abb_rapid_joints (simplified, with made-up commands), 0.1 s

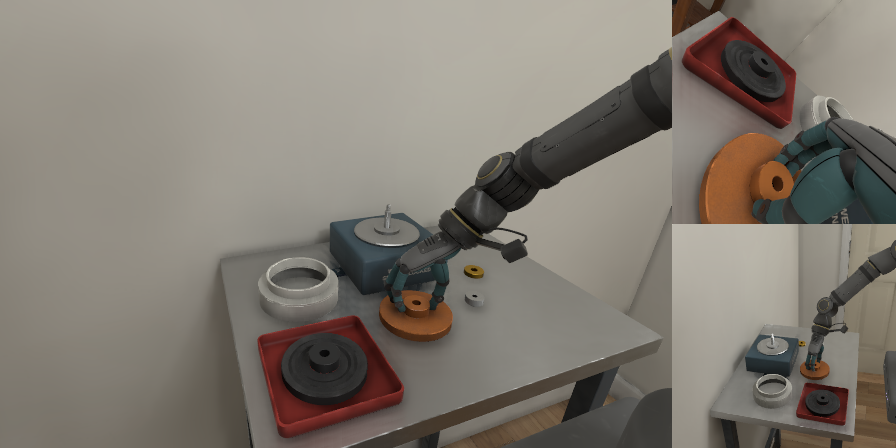R joints 68 43 55 117 5 35 -95, 422 -13 35, 0 0 -100, 34 94 0, 33, tips 13 15 104, 18 61 105, 3 61 105. Torso joints 579. Base. Camera 25 270 374, 85 -33 -41, -35 -94 2
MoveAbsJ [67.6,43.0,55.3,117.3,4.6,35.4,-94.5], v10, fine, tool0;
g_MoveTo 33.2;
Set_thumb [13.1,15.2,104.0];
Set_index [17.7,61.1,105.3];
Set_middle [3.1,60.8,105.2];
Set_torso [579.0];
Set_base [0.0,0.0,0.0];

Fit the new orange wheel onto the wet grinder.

MoveAbsJ [70.0,36.7,60.2,114.1,8.0,42.6,-91.2], v300, fine, tool0;
g_MoveTo 18.4;
Set_thumb [14.1,33.2,101.0];
Set_index [17.7,51.1,103.3];
Set_middle [3.5,53.7,103.2];
Set_base [0.0,0.1,0.0];
